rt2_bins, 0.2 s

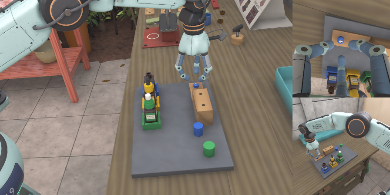R 486 450 894, 0 -1 -100, -2 -100 1, 34, tips 0 -25 146, 21 13 146, -21 13 147. Camera 624 -333 1423, -30 74 -60, 95 28 -12

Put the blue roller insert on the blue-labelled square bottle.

0 128 129 126 129 128 128 193 128 128 128 128 128 128 128 128 128
